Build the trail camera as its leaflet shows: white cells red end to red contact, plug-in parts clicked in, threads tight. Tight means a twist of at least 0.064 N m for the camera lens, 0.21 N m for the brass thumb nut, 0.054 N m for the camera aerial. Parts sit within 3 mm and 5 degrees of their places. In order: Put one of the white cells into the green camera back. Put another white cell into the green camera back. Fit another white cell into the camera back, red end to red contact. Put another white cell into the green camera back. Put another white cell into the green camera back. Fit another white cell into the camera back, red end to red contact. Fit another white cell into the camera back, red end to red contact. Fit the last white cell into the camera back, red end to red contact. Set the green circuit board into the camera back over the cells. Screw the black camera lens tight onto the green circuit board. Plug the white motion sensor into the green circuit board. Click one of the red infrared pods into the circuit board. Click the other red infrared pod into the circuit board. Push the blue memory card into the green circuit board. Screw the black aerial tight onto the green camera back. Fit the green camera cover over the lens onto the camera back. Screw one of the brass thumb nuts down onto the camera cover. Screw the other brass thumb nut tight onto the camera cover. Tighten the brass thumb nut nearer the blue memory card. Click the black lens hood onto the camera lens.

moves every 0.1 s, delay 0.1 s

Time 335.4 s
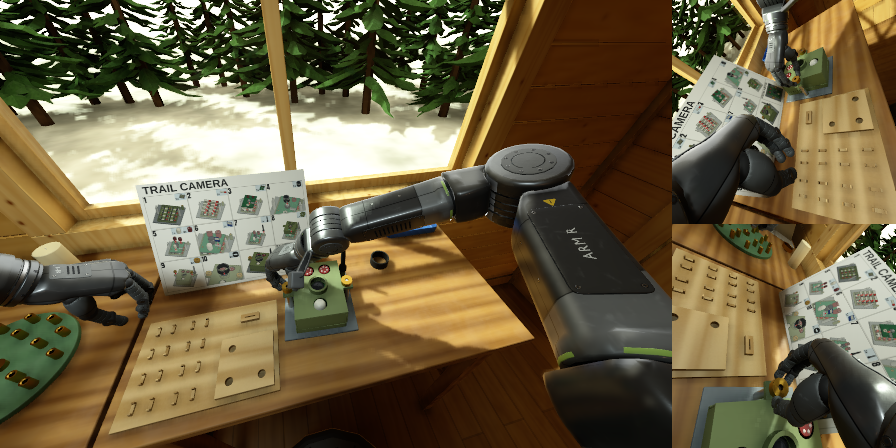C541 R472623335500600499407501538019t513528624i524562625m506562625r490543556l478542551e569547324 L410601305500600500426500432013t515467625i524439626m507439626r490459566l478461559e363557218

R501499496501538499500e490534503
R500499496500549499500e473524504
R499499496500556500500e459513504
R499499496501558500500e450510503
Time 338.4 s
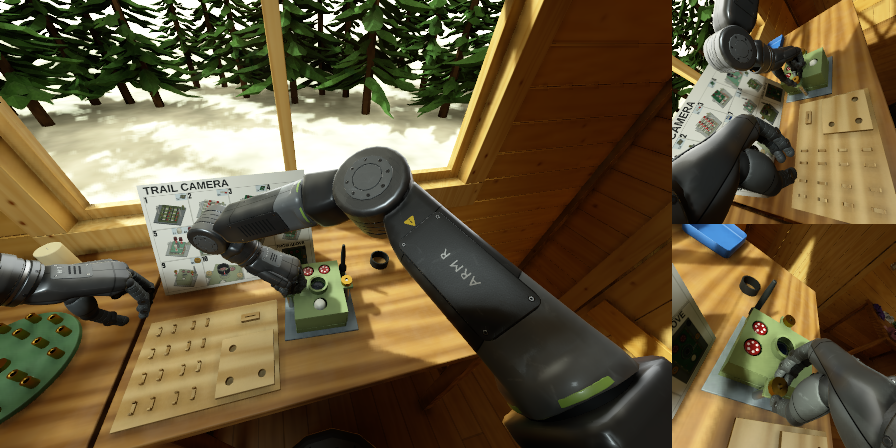C541 R473623334500600500600500496019t515528624i524563625m507561626r490543556l478542551e515545316 L410601305500600500426500432013t515467625i524439626m507439626r490459566l478461559e363557219

hold
R501499500500500500500
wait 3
R500499500500498500500t500506499i499495499m500497499
R500499500500495500500t500501500i500499500m500499500
R500499500500484500500t500499500i500501500m500501500e504503503
R501499501500471500500t500498500i500501500m500501500e514509509
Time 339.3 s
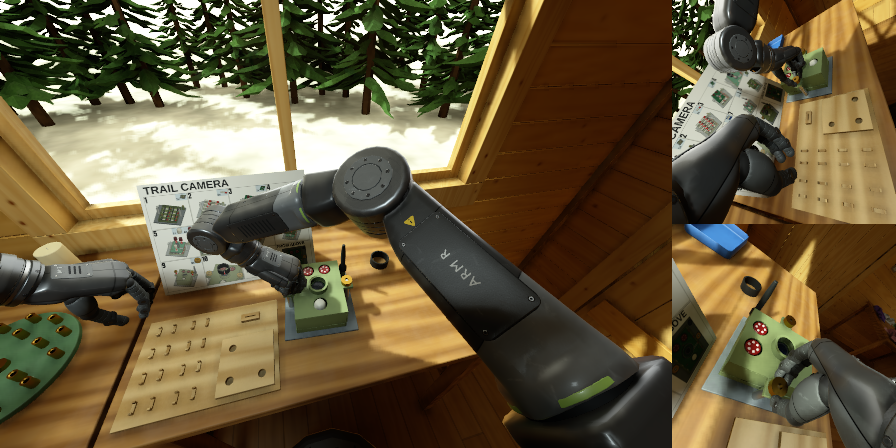C541 R473623334500600500600500499020t515528624i524564626m507562626r490543556l478542551e515545316 L410601305499600500426500432013t515467625i524439626m507439626r490459566l478461559e363557219

R501500501500456501500t500498500i500501500m500502500e526516515
R501500501500446501500t500497500i500502500m500502500e535524518
R500499501500443501500t500495500i500505499m500509499r500498502l500499502e537520516
R500499501501442500500t500497500i500505499m500510499r500499504l500499503
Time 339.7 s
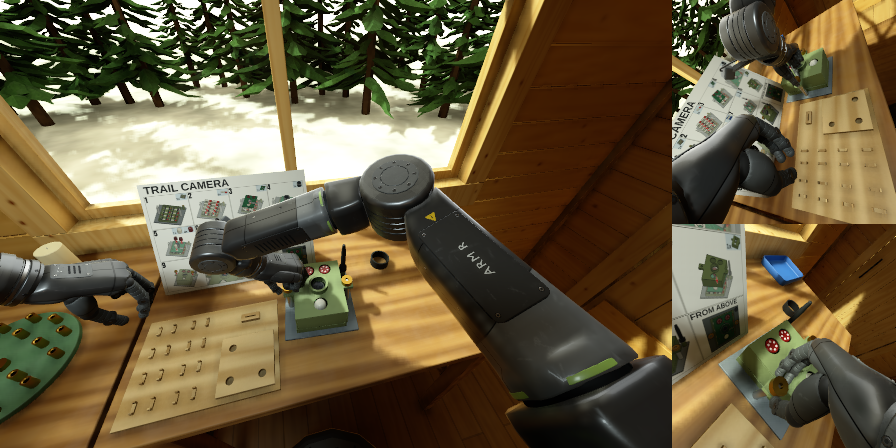C541 R473623334500600499584501554025t515525624i524567626m506565626r490543556l478542551e526551322 L410601305500600500426500432013t515467625i524439626m507439626r490459566l478461559e364557219

R500498500501442500500i500503500m500507499r501497505l501498505
R501498499501442500500m500501500r500499506l501499503
R502499499500442501500r500500504l501498503
R502500499500443500500r500501503l501499503
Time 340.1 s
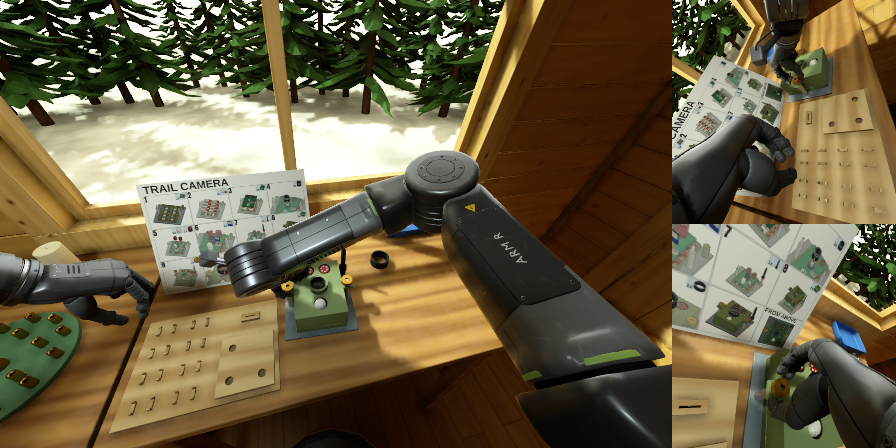C541 R472622335500600500524500597035t515522624i524572625m506573625r490540560l478540555e543549326 L410601305500600500426500432013t515467625i524439626m507439626r490459566l478461559e364557219

R502499500500443500500m500499500r500500502e549495500
R501499500499443500500r500500502l500500502e542491497
R501499500499452501500
R501499500500460501500r500500501l500500501
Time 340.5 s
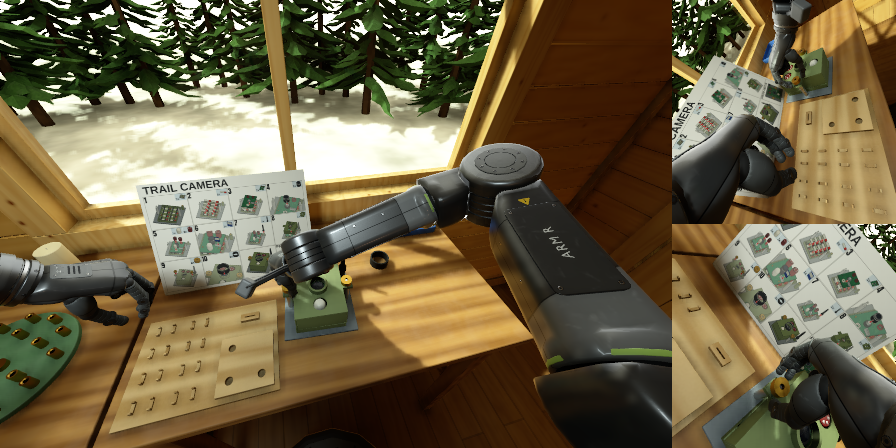C541 R472623334501600500443501582034t515522624i524571626m506572625r490540565l479539558e562547326 L410601305500600500426500432013t515467625i524439626m507439626r490459566l478461559e363557219

R502500500499465501500e509487497
R501499501499468501500
R501498502500471501500
R501500501501473500500e507517502
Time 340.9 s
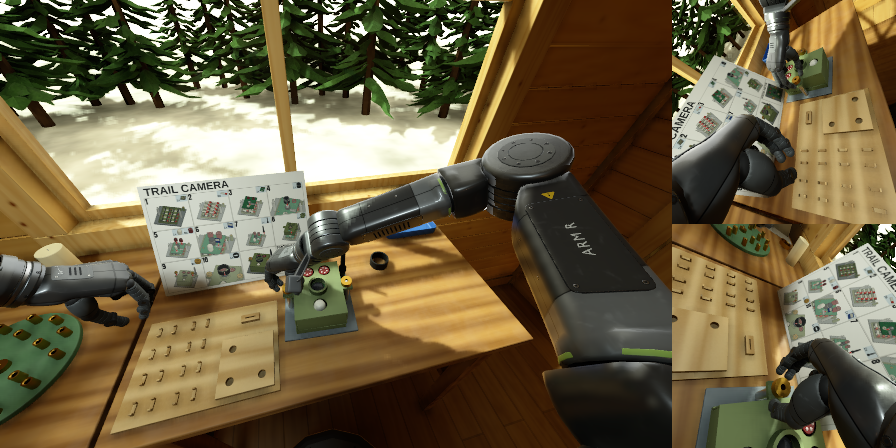C541 R472624335501600499405501531034t515522624i524571626m506572625r490540566l479539559e567543325 L410602305500600500426500432013t515467625i524439626m507439626r490459566l478461559e363557219

R501499501501473500500e508536504
R501499500500469500500e508549503
R501498500500463500500e497555502
R502500499500459500500
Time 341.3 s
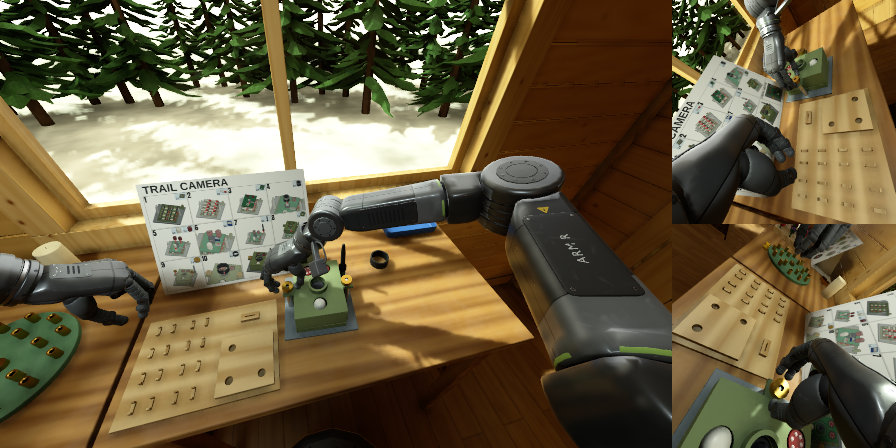C541 R472622335501600500401501490034t515522624i524571626m506572625r490540566l479539559e570555325 L410601305500600500426500432013t515467625i524439626m507439626r490459566l478461559e363557219

R502501499500453500500
R500498500500446501500
R500499499500443500500
R501499499500442500500e440499497
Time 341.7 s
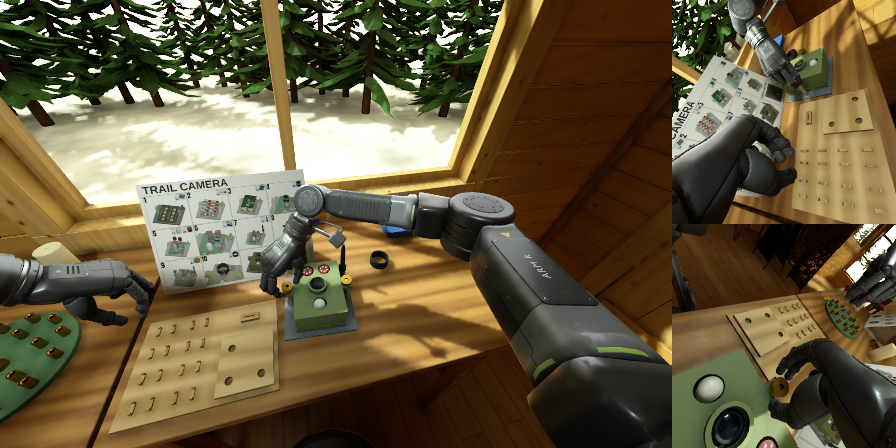C541 R472623335500600500429500430034t515522624i524571626m506572625r490540566l479539559e558568326 L410601305500600500426500432013t515467625i524439626m507439626r490459566l478461559e363557219

R502500499501441500500
R502499499501440500500
R501499499501441499500e444489485
R501499500502442499500
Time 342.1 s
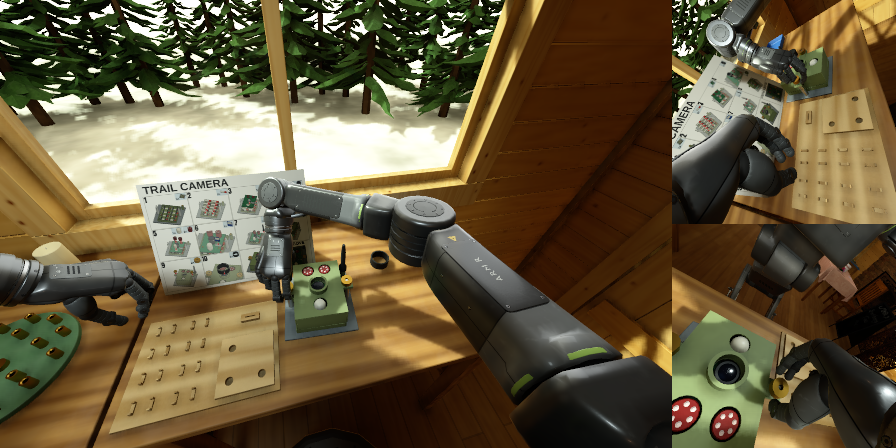C541 R472623334499600499507499400034t515522624i524571626m506572625r490540566l479539559e534568324 L410601305500600500426500432013t515467625i524439626m507439626r490459566l478461559e364557219

R502498501502441499500e464484487
R502499501502441499500e475480490
R502498501502455499500
R502499500501479500500
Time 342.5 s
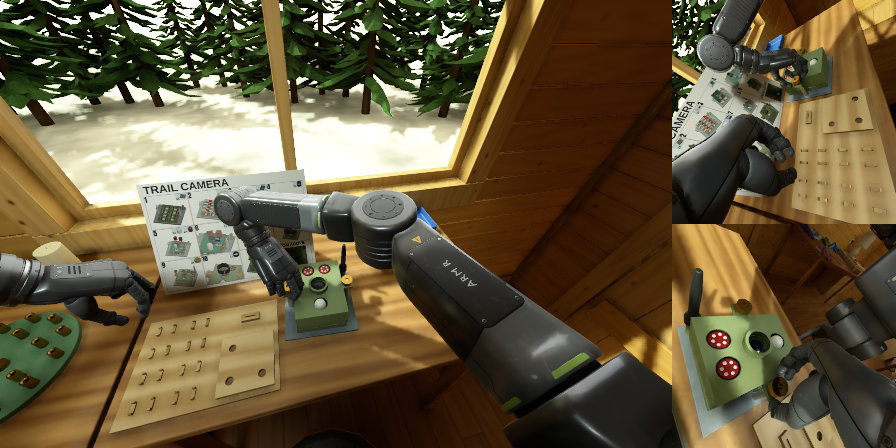C541 R472623334499600499580500440034t515522624i524571626m506572625r490540566l479539559e520562319 L410601305500600500426500432013t515467625i524439626m507439626r490459566l478461559e364557219

R502499500500495500500
hold
R501499500t500499500i500499500
Rt500504500i500494500m500495500
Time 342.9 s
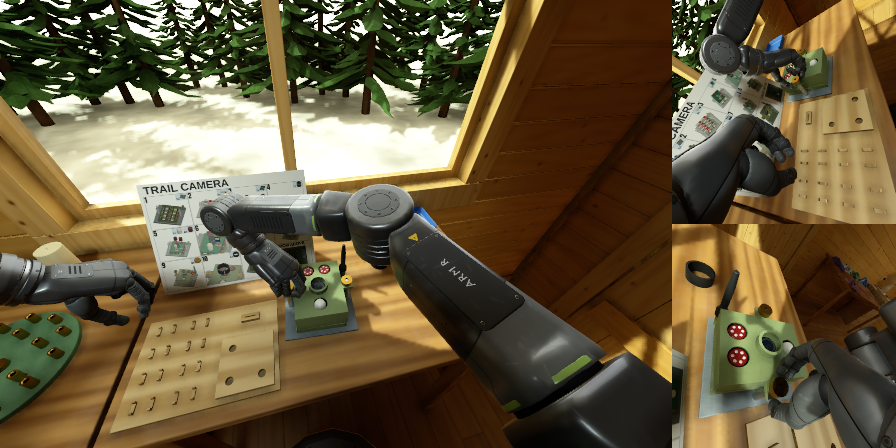C541 R472623334500600499590500456034t515522624i524571626m506572625r490540566l479539559e519560319 L410601305499600500426500432013t515467625i524439626m507439626r490459566l478461559e364557219

R501499499501501500500
Ri500494500m500495500
Rt500503500i500494500m500495500
Rt500503500i500499499m500495500
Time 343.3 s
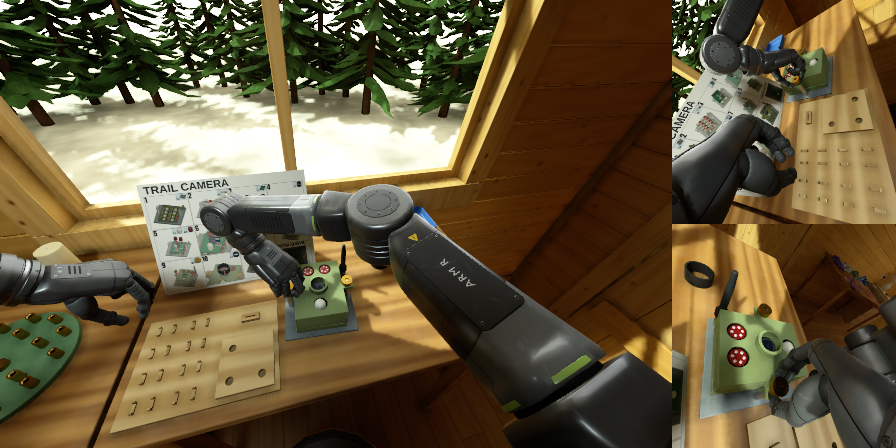C541 R472623335500600500589500455025t515526624i524566626m506567625r490540566l479539559e519560319 L410601305500600500426500432013t515467625i524439626m507439626r490459566l478461559e364557219

Rt500503500i500500499m500495500
Rt501500500i499496499m500499499
Rt501505499i499493499m500498498r500500499l500500499
R501499500500509500500t501508498i499492499m500496498r500500497l501500497
R501499500500523500500t500509498
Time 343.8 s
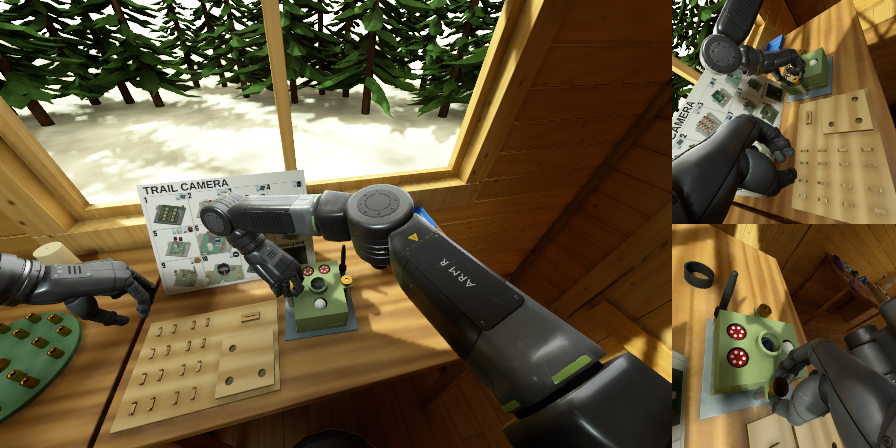C541 R472623335500600500589500454021t515528624i524564626m506564625r490540565l479539559e519560319 L410601305500600500426500432013t515467625i524439626m507439626r490459566l478461559e364557219

R501499500500539500500t501510498i499492498m499495498r500500497l501501497e508507502
R501500500500550501500r500500497
R501500500500556501500t503509498r500500497l500500498e529508512
R501500500500558500500t503510497m500495498r500500497l500500498
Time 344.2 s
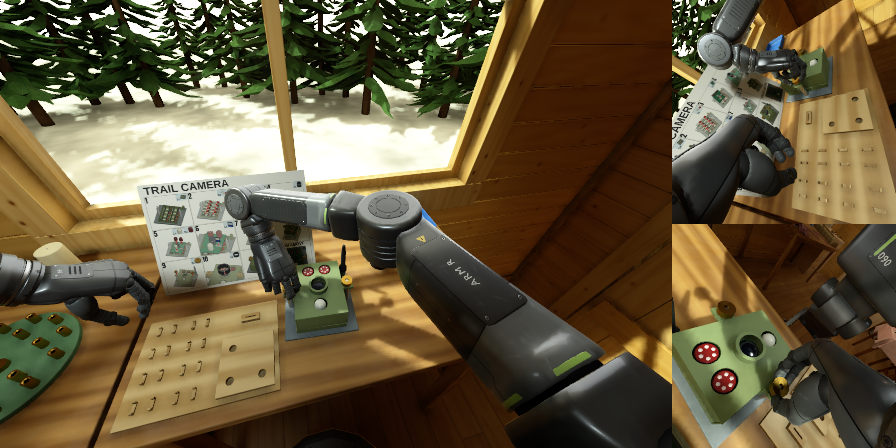C541 R473623335500600500547500412019t514529624i524563626m506563625r490540561l479540555e523563320 L410602305500600500426500432013t515467625i524439626m507439626r490459566l478461559e364557219

R501500499500559500500l500500498e551505514
R501499499500559501500r500501497l500501498
R501499500500559501500l500501498e561501508
R502499500500559501500
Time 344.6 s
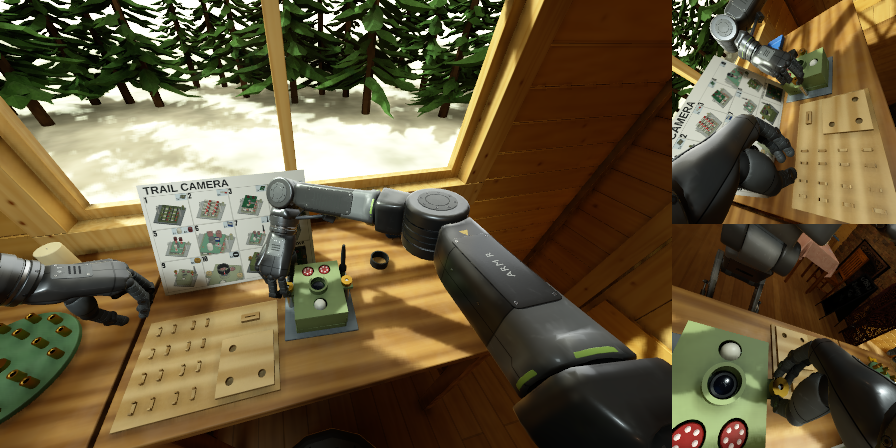C541 R472623335501600500464501407019t514528624i524563626m506562624r490541558l479540553e542566326 L410601305500600500426500432013t515467625i524439626m507439626r490459566l478461559e363557219

R502499499500556501500m500496499r499501499l500501499e553491501
R501499499501553501500
R501499499501547501500e532472497
R501499498500539501500i498492498r500501499
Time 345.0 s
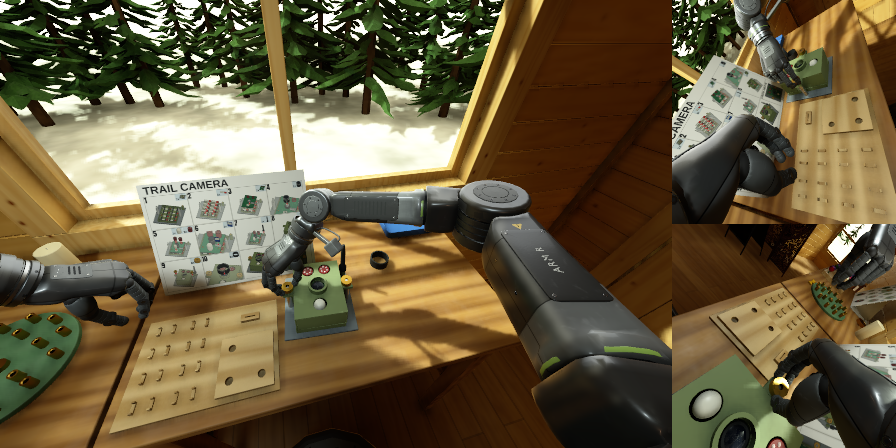C541 R472623335501600500408501461019t514528624i524563626m506562625r490542557l478541551e564562326 L410601305500600500426500432013t515467625i524439626m507439626r490459566l478461559e363557219

R501499499500532501500e508466497
R501500499500530500500
R502499498500529500500e497476498
R502500498500529500500e502497499 Le500502500
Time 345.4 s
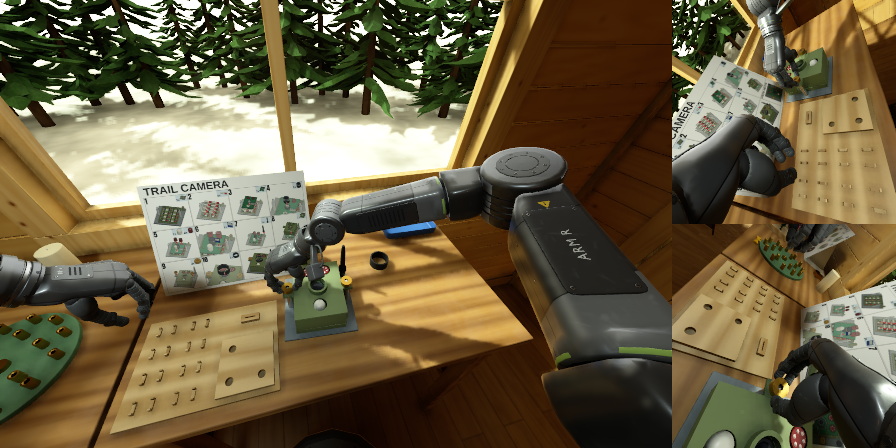C541 R472623335501600500400501508019t514528624i524563626m506562625r490543556l478541551e568548325 L410602305500600500426500432013t515467625i524439626m507439626r490459566l478461559e363557219

R501500498500529500500t504512498e506514501
R501499499500529500500e503527502
R501500499500532500500e500537503
R501500499500542500500e488533503
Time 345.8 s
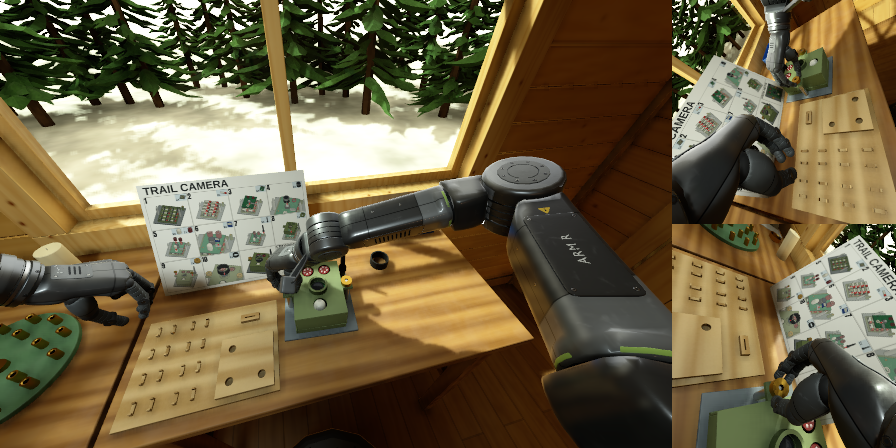C541 R472623335500600500412500548019t514528624i524563626m506562625r490543556l478541551e570552325 L410602305499600500426499432013t515467625i524439626m507439626r490459566l478461559e363557219

R501500499500551500500
R501500499500557500500
R500500499500559500500e448508502
R500500499500560499500e442504499
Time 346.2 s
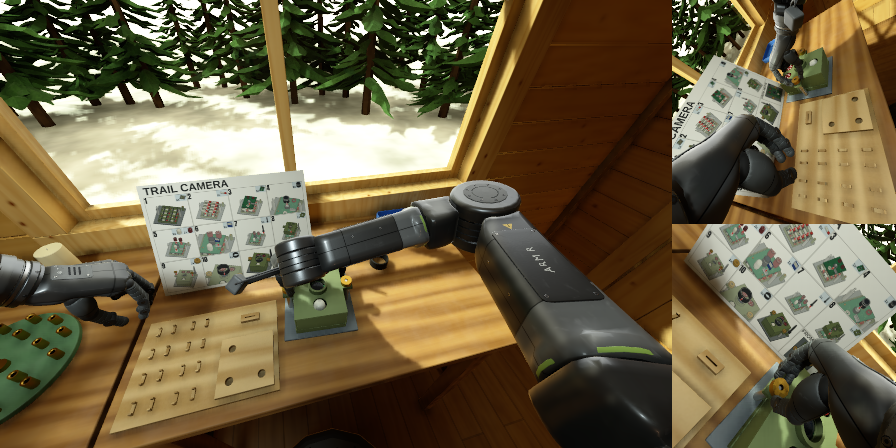C541 R472623335499600500468500595019t514528624i524563626m506562625r490543556l478541551e561562327 L410602305499600500426500432013t515467625i524439626m507439626r490459566l478461559e363557219

R501500499500559499500e446502496
R501500498499559499500t505512497e445490492
R500500499499559499500e451488490
R500500499500559499500
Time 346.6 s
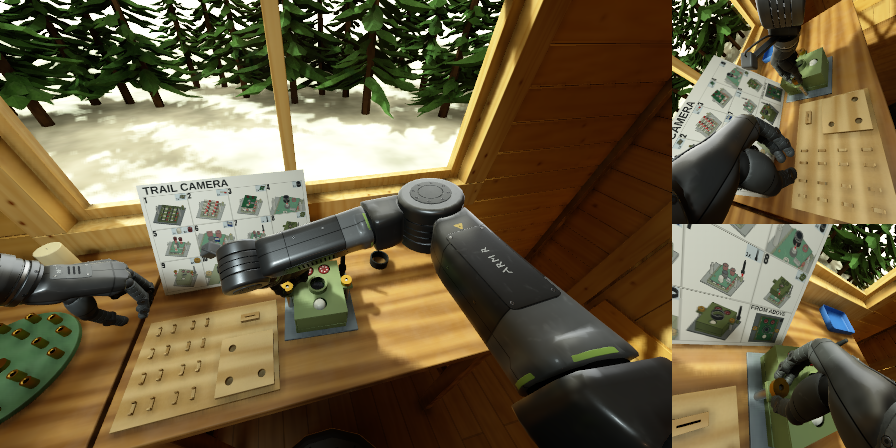C541 R472623335499600500551500586019t513528624i524563626m506563625r490543556l478541551e539561326 L410601305499600500426500432013t515467625i524439626m507439626r490459566l478461559e363557219

R501500499500556499500e464507488
R501499499499541499500e476499491
R500499499499526500500e484496494
R500500499499518500500e490497496
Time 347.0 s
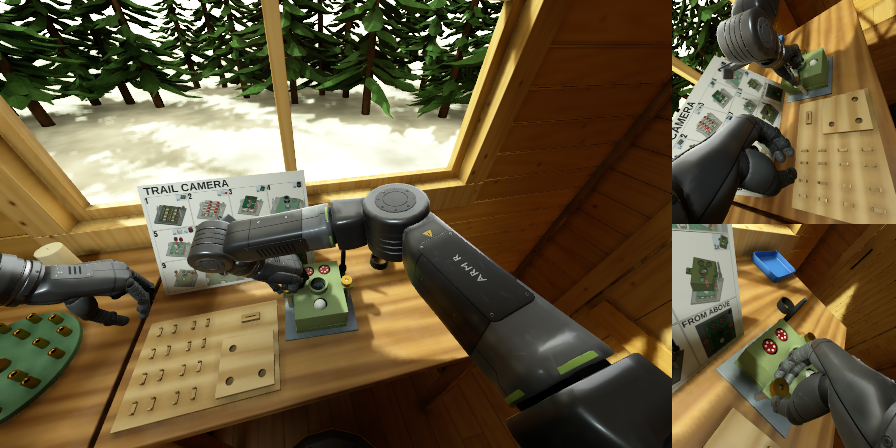C541 R473623335500600501594500534019t513528624i524563626m506563625r490543556l478541551e525561322 L410602305499600500426500432013t515467625i524439626m507439626r490459566l478461559e364557219

R501499499499517500500
R500500499498516500500e492497496
R500500498498515500500t506511497e485474493
R500500498498515500500e475448484
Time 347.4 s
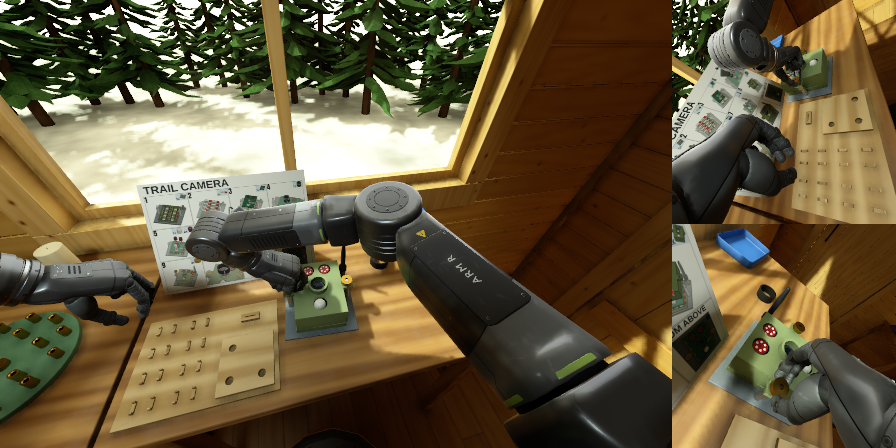C541 R472623335500600501599500511019t514529624i524564626m506563625r490543556l478541551e522560320 L410601305499600500426500432013t515467625i524439626m507439626r490459566l478461559e363557219

R501499499499512500500e476456483
hold
R501499500499502501500
hold
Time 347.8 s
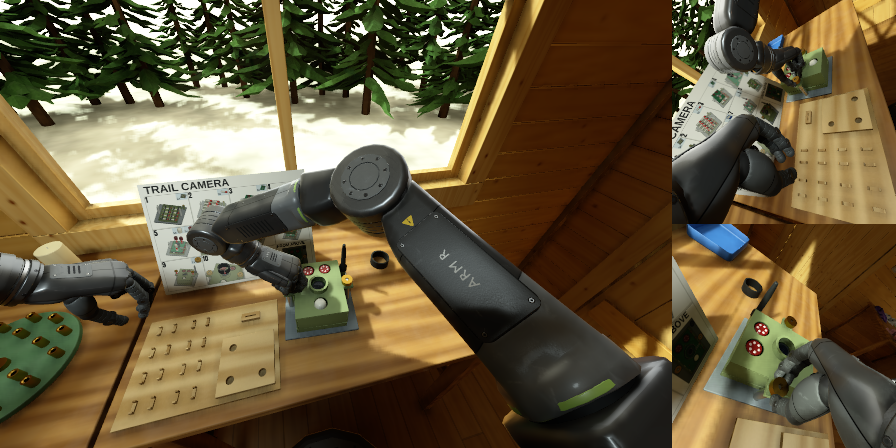C541 R473623335501600501600499498019t516529624i524564626m506563625r490543556l478541551e515544316 L410601305500600500427500432013t515467625i524439626m507439626r490459566l478461559e364557220

R501499500500500500500
R501499500
hold
hold
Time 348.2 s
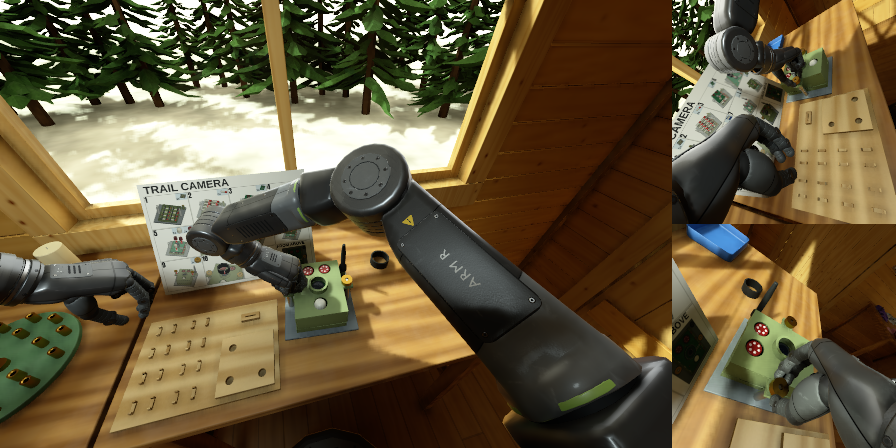C541 R473623335501600502600499498020t516528624i524564626m506563625r490543556l478541551e515544315 L410601305500600500426500432013t515467625i524439626m507439626r490459566l478461559e364557220

Rt503511497i499491497
Rt501506499i499495499m500498500
R501499500498500501500t501500500i500501500m500501500
R500500500498492501500t501499500e504507504
R501500500498479500500t501499500i500502500m500502500e511511508
R501500499498464500500t500498500i500502500m500502500e521516513
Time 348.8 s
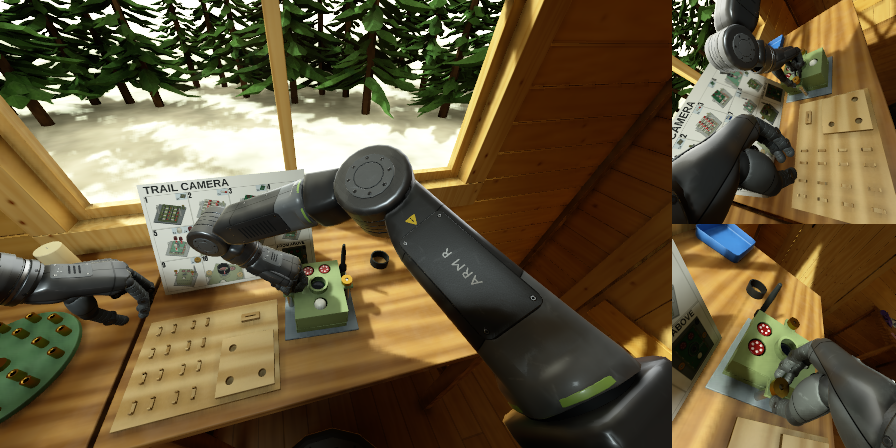C541 R473623335500600501600500506023t515527624i524565626m506564625r490543556l478541551e516545316 L410601305500600500426500432013t515467625i524439626m507439626r490459566l478461559e364557219

R501500499499451500500t500497500i500503500m500503500e529521516
R501499499500444500500t500495500i500507500m500507500r500499502l500499501e534522516
R500498500501442501500t500497500i500505499m500506500r500498506l501498505
R501498500501443501500m500503500l500499504
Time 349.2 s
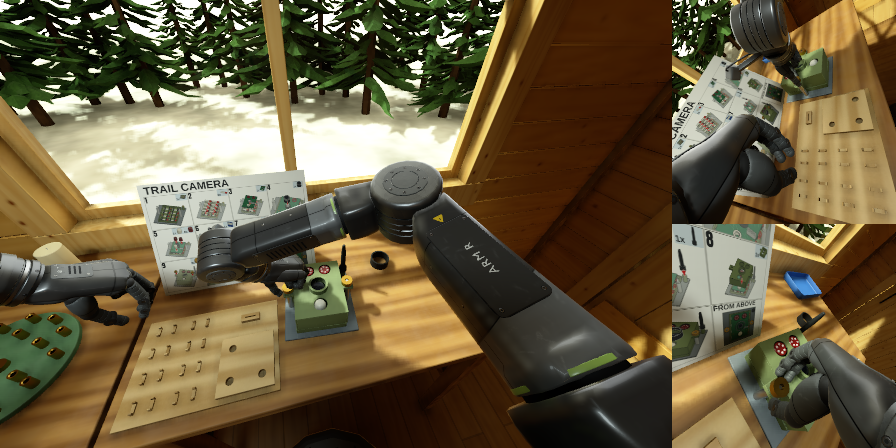C541 R473623335500600499570501571032t516523624i524571626m506570625r490542557l478541552e528553322 L410601305500600500426500432013t515467625i524439626m507439626r490459566l478461559e364557219

R501498499501442500500l500499502
R501499499500442500500r500500502l500500502
R501500499500442500500r500500502
R501499500500442500500r500500502
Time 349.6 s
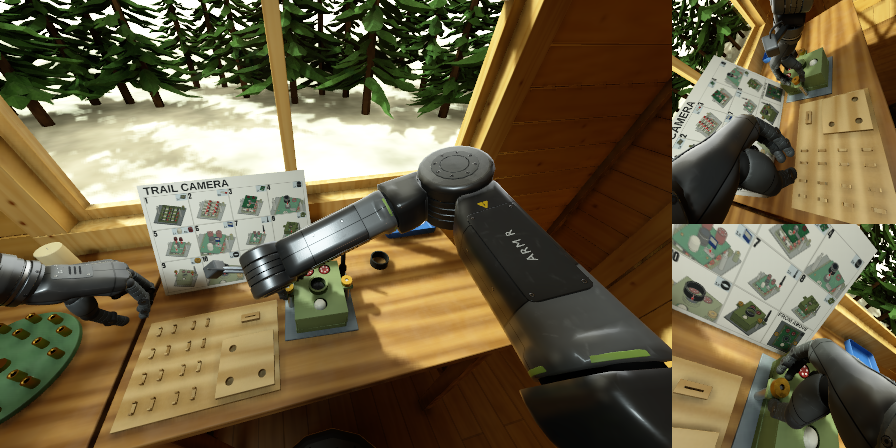C541 R472623335500600500492500600034t515522624i524572625m506571625r490541563l478540556e545549326 L410602305500600500426500432013t515467625i524439626m507439626r490459566l478461559e364557219

R502499499499442500500r500500502l500500502e548494499
R502499500499448501500r500500502e535489496
R501499500500457501500
R500498501500464501500l501500501
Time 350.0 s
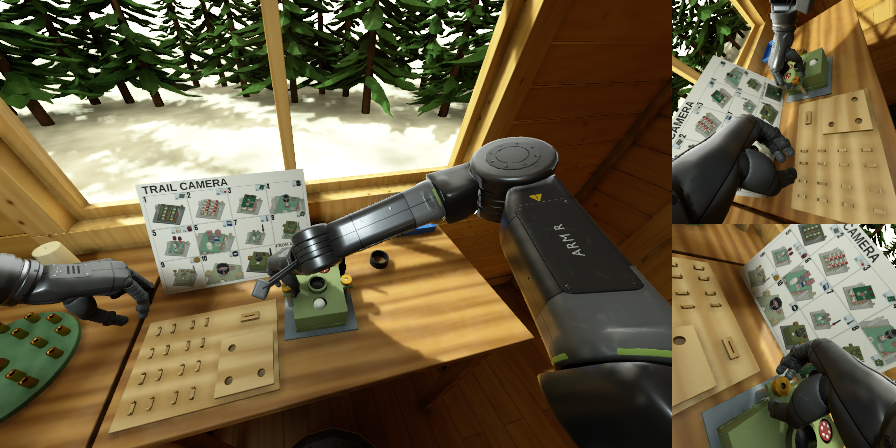C541 R472623334501600500423501564034t515522624i524572625m506571625r490541565l478540558e563546326 L410601305500600500426500432013t515467625i524439626m507439626r490459566l478461559e363558219

R501501500499468500500
R501498501499471501500
R501498502500473501500
R501499501501474501500e510526503
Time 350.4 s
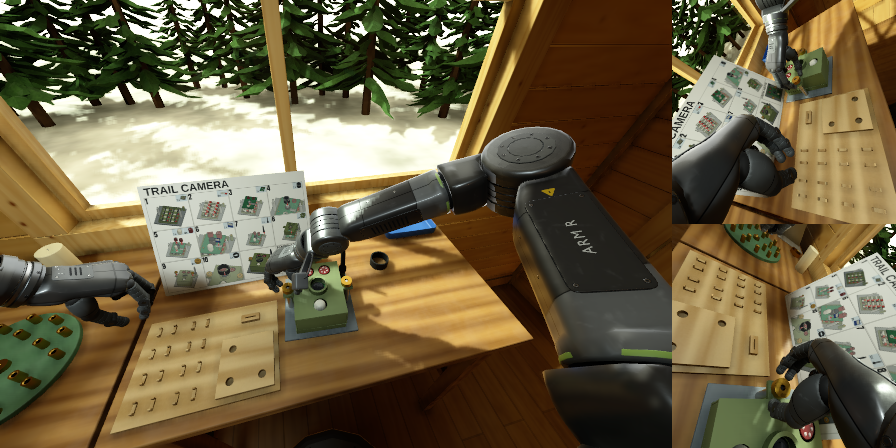C541 R472624335501600499403501523034t515522624i524572625m506571625r490541566l479540559e566541324 L410602305500600500426500432013t515467625i524439626m507439626r490459566l478461559e363557219

R501499499500474500500e512543504
R502499499500470500500e507554503
R501498500500463500500e496558501
R501500500500457500500e481552500
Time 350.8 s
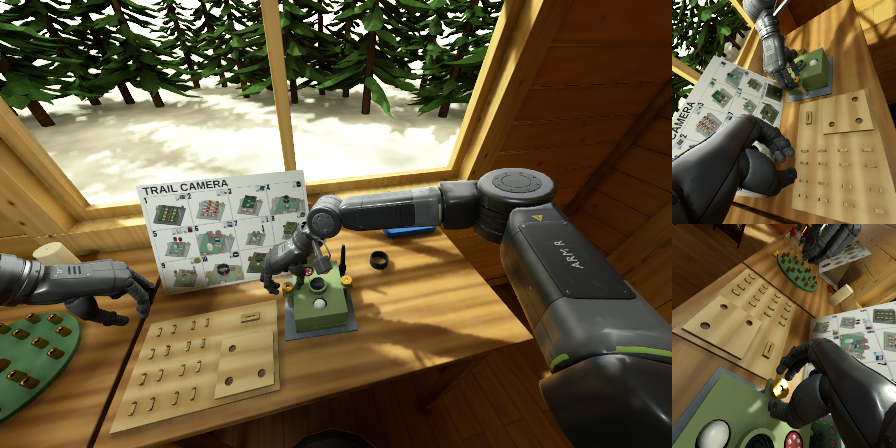C541 R472623335501600500402501481034t515522624i524572625m506571625r490541566l479540559e569556325 L410601305499600500426500432013t515467625i524439626m507439626r490459566l478461559e363557219

R501500500500451500500
R501499499500446500500
R501499499501442500500
R501499499501441500500e440492497
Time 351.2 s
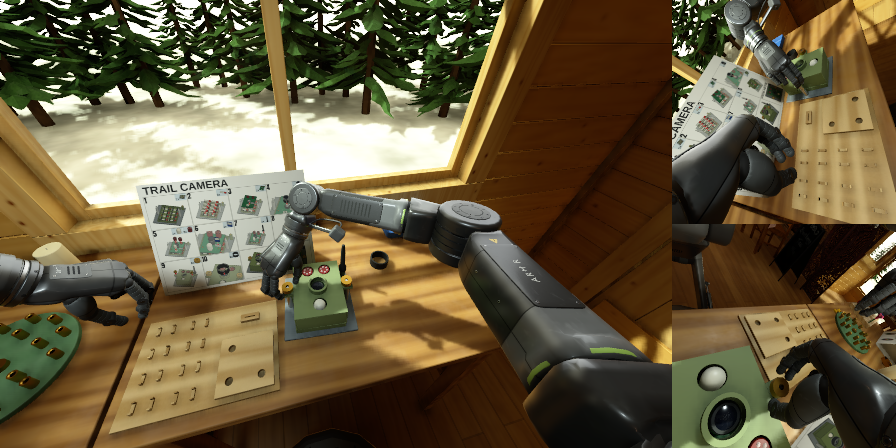C541 R472623335500600500440500420034t515522624i524572625m506571625r490541566l479540559e557571326 L410601305500600500426500432013t515467625i524439626m507439626r490459566l478461559e363557219

R501499499500440500500
R501498500501441500500i500499500e441487489
R501498500501442500500
R502498501502441499500e457486486
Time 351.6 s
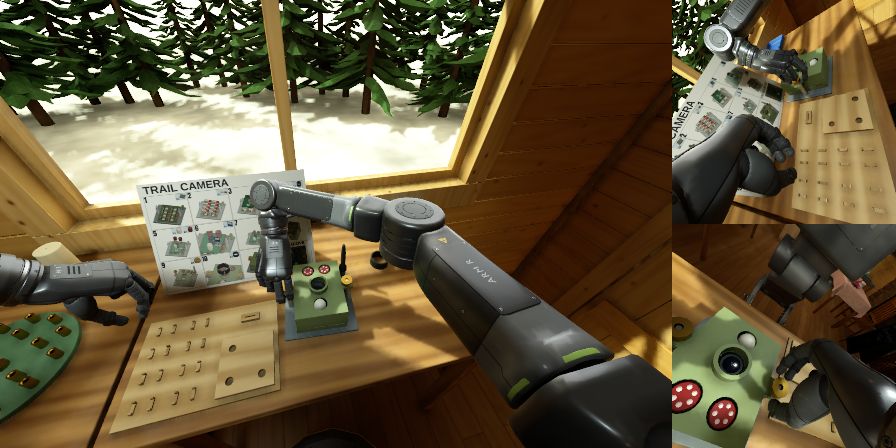C541 R472623334499600499521499402034t515522624i524572625m506571625r490541566l479540559e533569323 L410601305500600500426500432013t515467625i524439626m507439626r490459566l478461559e364557219

R502499500502441499500e466481488
R502498501502443499500e478478491
R502498501501460499500
R502499500501483499500
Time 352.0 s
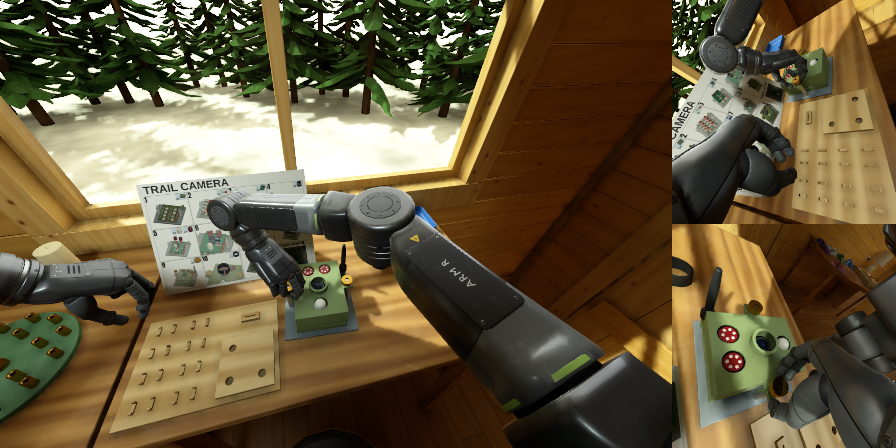C541 R472623334500600500586500449034t515522624i524571625m506571625r490541566l479540559e520562319 L411601305500600500426500432013t515467625i524439626m507439626r490459566l478461559e364557219

hold
hold
Rt500501500i500499500m500498500
R500499499500501501500t500504500i500495500m500495500
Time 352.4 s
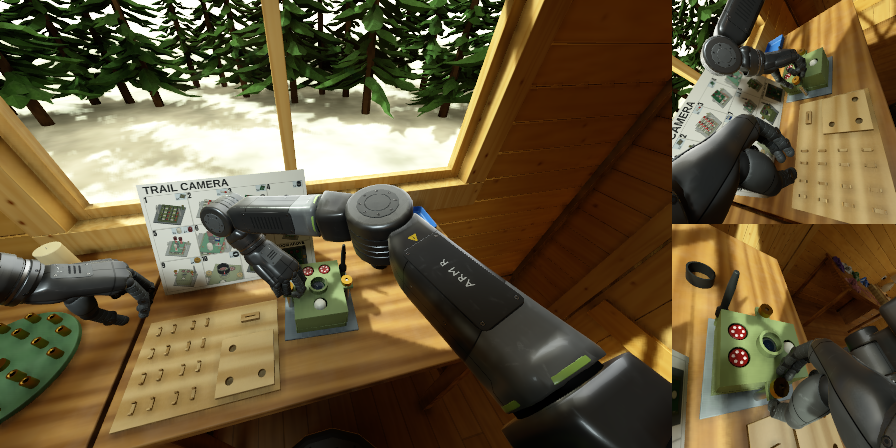C541 R473623335500600500590500456034t515522624i524571625m506571625r490541566l479540559e519560318 L410601305499600500426500432013t515467625i524439626m507439626r490459566l478461559e364557219

Rt500504500
Rt499504500i500495500m500495500
R502499500t499504500i500495500m500495500
Rt500504500i499500500m500495500
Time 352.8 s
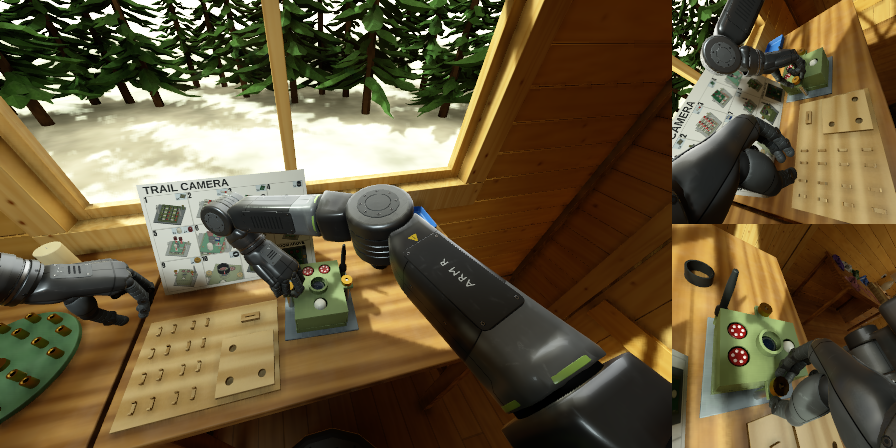C541 R472623335500600500589500455024t515527624i524566625m506566625r490541566l479540559e519560319 L410601305500600500426500432013t515467625i524439626m507439626r490459566l478461559e364557219

Rt500501500i500501500m501500500
R501499499500502500500t501504499i500497499m500498499
R501499499500514500500t501509498i500494499m500495498r500500497l500500498
R501499500500529500500t501508498i499494499
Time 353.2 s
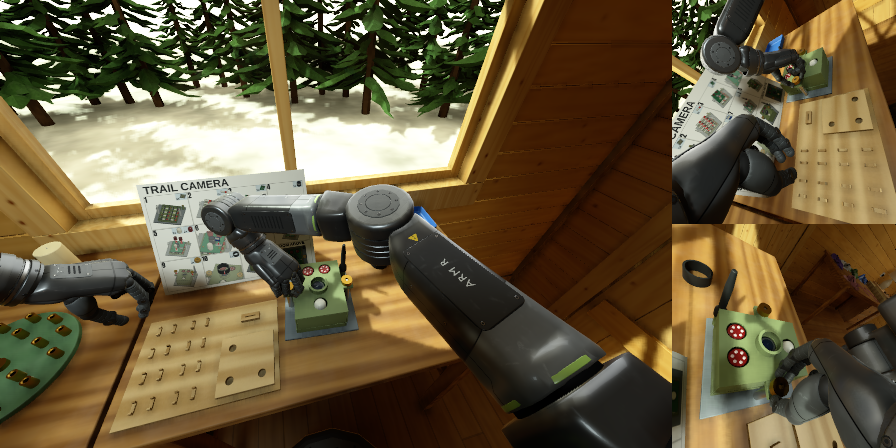C541 R472623335500600500588500452022t515528624i524565625m506565626r490541566l479540559e519560319 L410601305500600500426500432013t515467625i524439626m507439626r490459566l478461559e364557219

R501499500500544500500t501508498m500494498r500500497l501500497e510508504
R501499500500554500500r500500497
R501499499500558500500t502509498i499494499m500494498l501501498e534507513
R501499499500558501500t502511497i499493498m500493497r500500497l500500498
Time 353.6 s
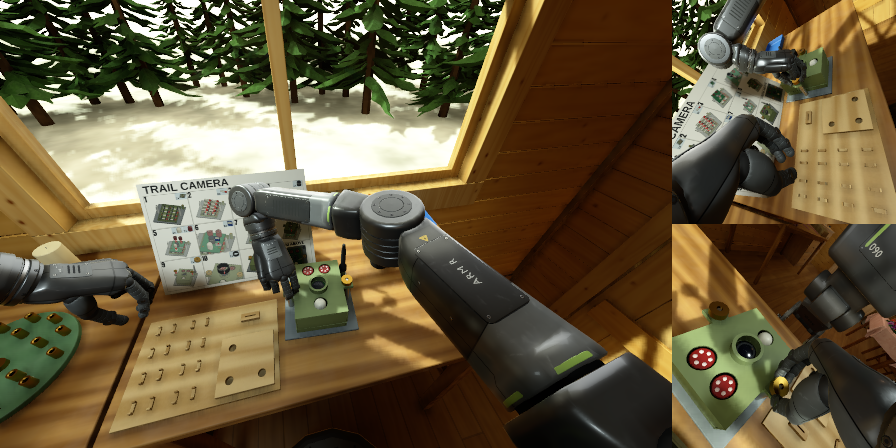C541 R472623335500600500539500408020t515529624i524565626m506564626r490540561l479540556e524564321 L410601305500600500426500432013t515467625i524439626m507439626r490459566l478461559e364557219

R501499499500558501500t502512497l500500498e554504514
R501499499500558500500r500501497l500500498
R501499499500559500500l500501498e560499506
R501499499501559501500r500501498l500501498
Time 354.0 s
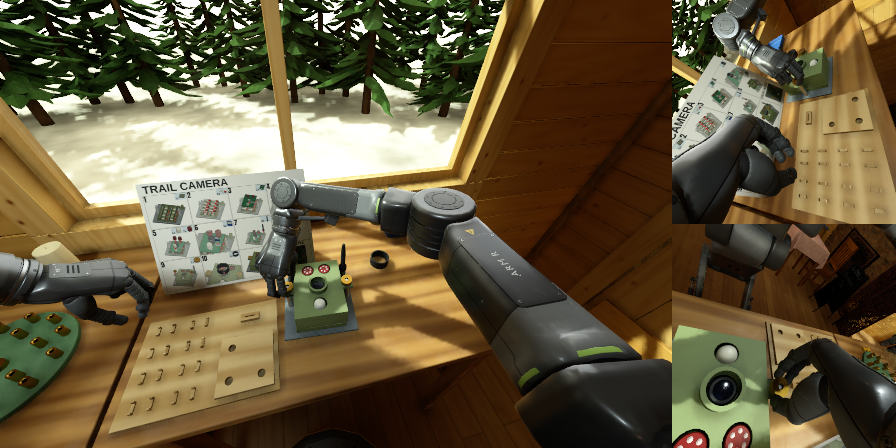C541 R472623335501600500456501410020t515529624i524564625m506563625r490541558l479540553e545566326 L410601305500600500426500432013t515467625i524439626m507439626r490459566l478461559e363557219

R501499499501555501500e551488499
R501499499500550501500r499501499l500501499e538477498
R501499499500543501500
R501499499500536501500e515470497
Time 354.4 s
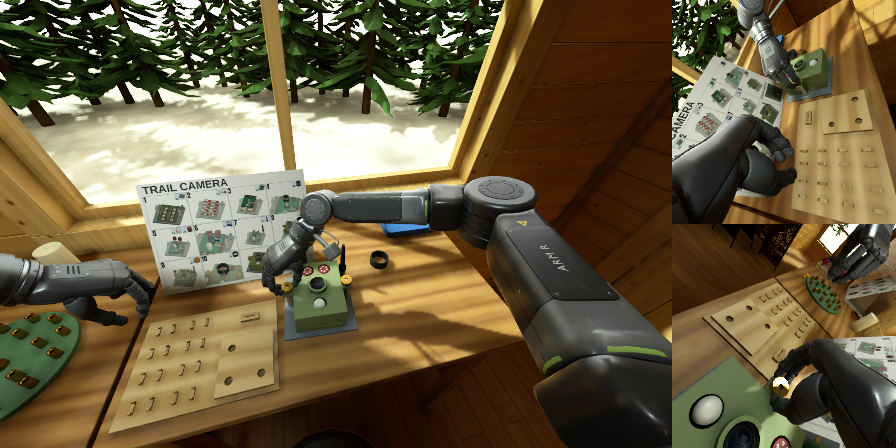C541 R472623335501600500406501467020t515529624i524564625m506563625r490542557l478541551e565560326 L410601305500600500426500432013t515467625i524439626m507439626r490459566l478461559e363557219

R501499499500531501500
R501499499500530500500
R501499498499529500500e498482498
R501499498499529500500e503504500
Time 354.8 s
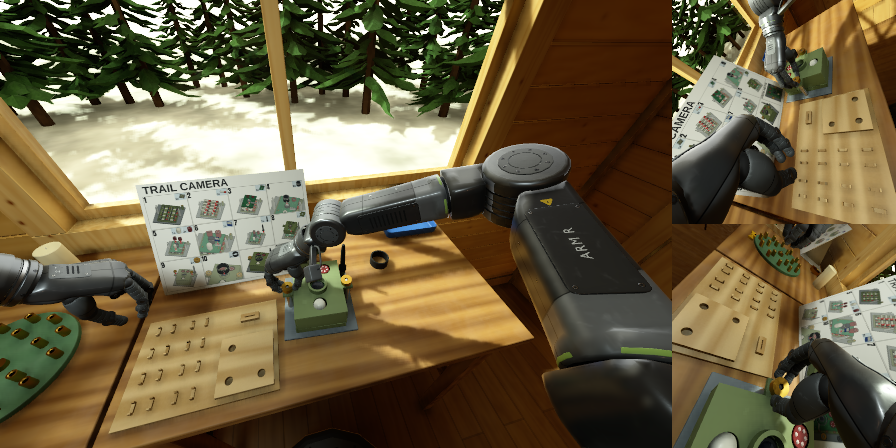C541 R472623335501600501401501513020t514529624i524563625m506563625r490542557l478542551e568547325 L410601305500600500426500432013t515467625i524439626m507439626r490459566l478461559e363557219

R501499498500529500500e504523502
R500499499500529500500t505513497r500501499e503531502
R501499499500535500500e496537502
R501499499500546500500
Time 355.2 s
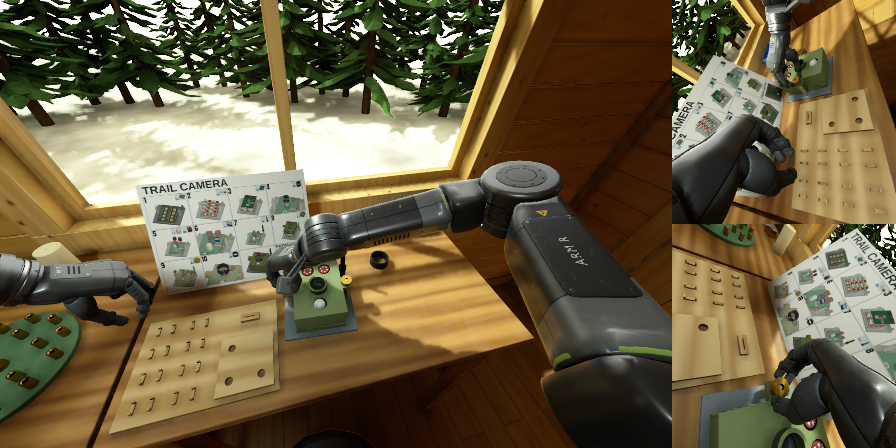C541 R472624335501600500415501552020t514529624i524563625m506564625r490543556l478542551e570554325 L410601305499600500426500432013t515467625i524439626m507439626r490459566l478461559e363557219

R500499499500555500500
R500499499500559500500e454511504
R500499499500559500500e446504501
R500499499501560499500
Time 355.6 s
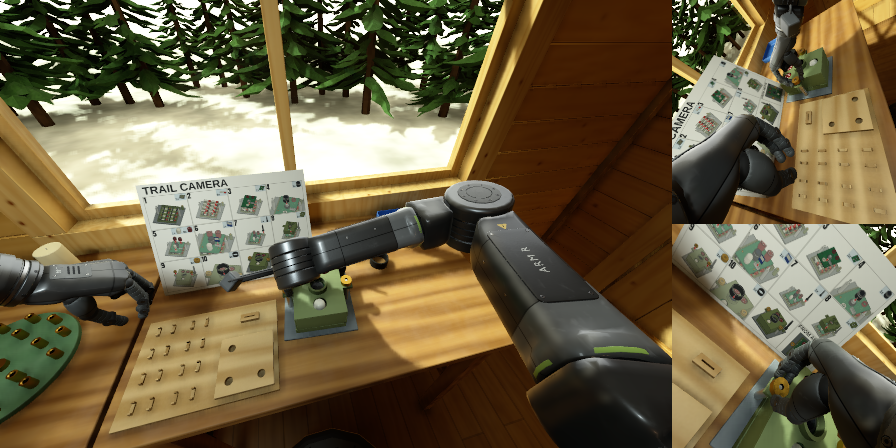C541 R472623335500600499466501594020t515529624i524563625m506564625r490543556l478542551e558562327 L410601305499600500426500432013t515467625i524439626m507439626r490459566l478461559e363557219

R500499499500560499500e444500494
R500500499499559499500e446481491
R500499500500559499500e452486489
R500499500500560499500
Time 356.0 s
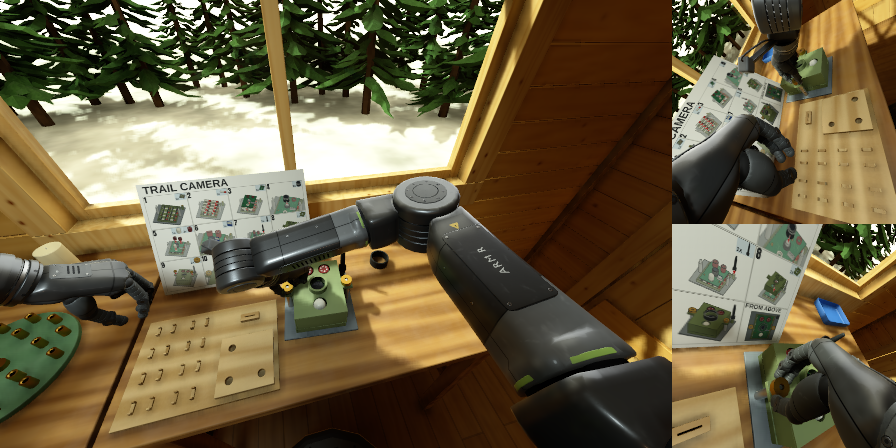C541 R472623335499600500558501582019t514529624i524563625m506564625r490543556l478542551e537560325 L410601305499600500426500432013t515467625i524439626m507439626r490459566l478461559e363557219

R501499499499552499500e470509490
R501499499499535499500e479499492
R501499499499521500500
R501499499499516500500t506512496e490497496
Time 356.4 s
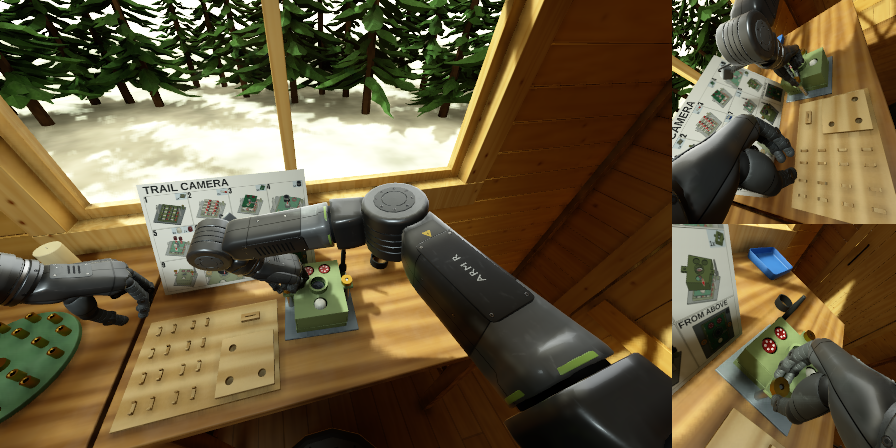C541 R472623335500600501595500532019t514529624i524564625m506564625r490543556l478542551e525561321 L410601305500600500426500432013t515467625i524439626m507439626r490459566l478461559e364557219

R501499500499515500500
R500499500499515500500e491495497
R500499499499514500500e485473493
R500500498498514500500e475451485
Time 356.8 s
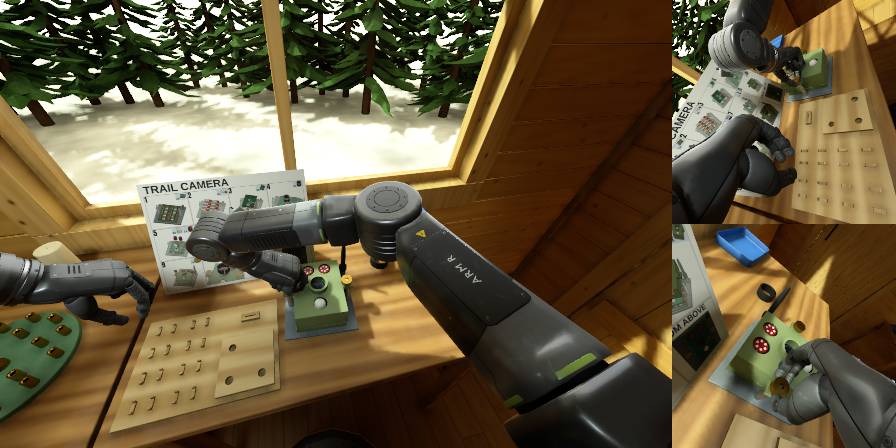C541 R472623335500600501599500511019t515530624i524564625m506564625r490543556l478542551e522559320 L410601305499600500426500432013t515467625i524439626m507439626r490459566l478461559e363557219

R501499500499512500500e476454482
R501498501
R501498501499502501500
R501499500499501501500
